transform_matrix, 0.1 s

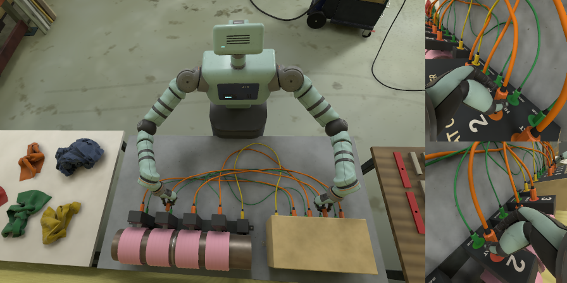R 584 -315 970, 44 -26 -86, 1 96 -29, 7, tips 13 24 104, 14 50 105, 5 38 53. L 580 380 972, 45 32 -84, -1 94 35, 7, tips 13 -25 104, 14 -51 105, 5 -38 52. Base. Camera 790 7 2059, -44 -11 -89, -6 99 -9
right matrix: -0.898 0.009 0.439 0.584 -0.118 0.958 -0.262 -0.315 -0.423 -0.288 -0.859 0.970; gripper: 0.007; thumb: 0.013 0.024 0.104; index: 0.014 0.050 0.105; middle: 0.005 0.038 0.053
left matrix: -0.895 -0.015 0.445 0.580 0.144 0.936 0.321 0.380 -0.421 0.351 -0.836 0.972; gripper: 0.007; thumb: 0.013 -0.025 0.104; index: 0.014 -0.051 0.105; middle: 0.005 -0.038 0.052
base: 0.000 0.000 0.000

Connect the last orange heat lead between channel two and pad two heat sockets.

right matrix: -0.898 0.008 0.441 0.589 -0.120 0.957 -0.262 -0.315 -0.424 -0.289 -0.858 0.970; gripper: 0.000; thumb: 0.013 0.038 0.100; index: 0.016 0.034 0.099; middle: 0.005 0.038 0.052
left matrix: -0.892 -0.008 0.452 0.585 0.152 0.936 0.317 0.380 -0.425 0.351 -0.834 0.972; gripper: 0.000; thumb: 0.012 -0.038 0.100; index: 0.016 -0.036 0.099
